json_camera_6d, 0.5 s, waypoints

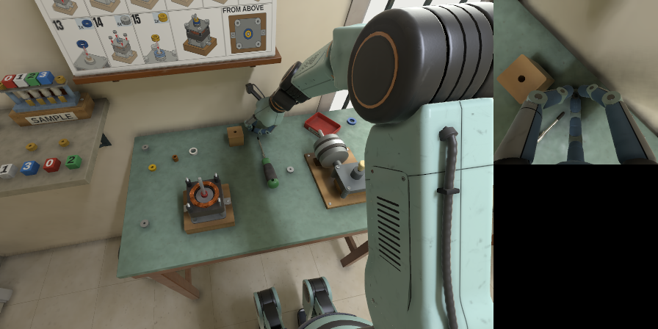R 24 -128 770, -41 28 87, 85 -23 48, 10, tips 0 -13 147, 11 6 147, -12 6 147. Base. Camera 571, 0 -59 -81
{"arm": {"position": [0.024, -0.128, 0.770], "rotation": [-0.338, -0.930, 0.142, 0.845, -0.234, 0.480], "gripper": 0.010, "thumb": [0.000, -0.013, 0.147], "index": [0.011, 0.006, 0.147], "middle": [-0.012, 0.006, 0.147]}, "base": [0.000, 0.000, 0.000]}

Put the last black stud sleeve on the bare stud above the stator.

{"arm": {"position": [0.076, -0.125, 0.768], "rotation": [-0.338, -0.930, 0.142, 0.845, -0.234, 0.480], "gripper": 0.000, "thumb": [0.000, -0.011, 0.147], "index": [0.008, 0.005, 0.145], "middle": [-0.009, 0.005, 0.145]}, "base": [0.000, 0.000, 0.000]}
